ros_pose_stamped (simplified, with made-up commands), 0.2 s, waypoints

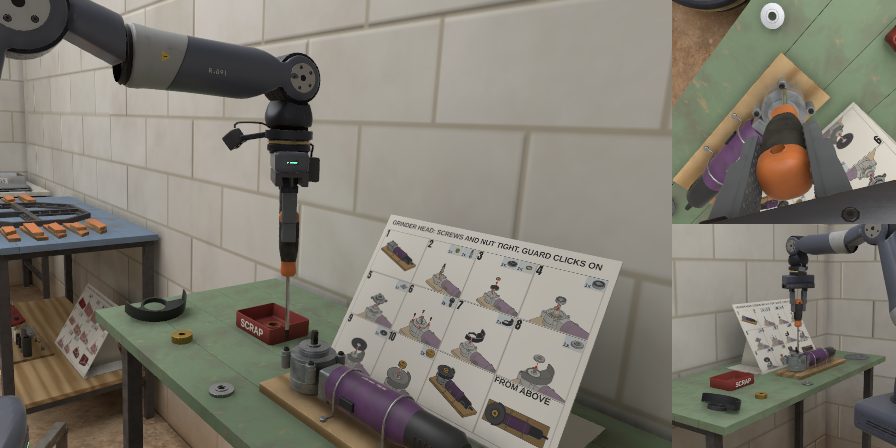R 527 123 263, 2 -2 -100, 14 99 -2, 31. Camera 348 -617 411, 32 93 -17, 95 -32 6
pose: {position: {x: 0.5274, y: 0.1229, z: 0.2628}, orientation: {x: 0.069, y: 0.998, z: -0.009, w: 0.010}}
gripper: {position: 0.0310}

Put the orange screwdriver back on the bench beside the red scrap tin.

pose: {position: {x: 0.5212, y: 0.1494, z: 0.2651}, orientation: {x: -0.102, y: 0.994, z: -0.033, w: 0.013}}
gripper: {position: 0.0002}
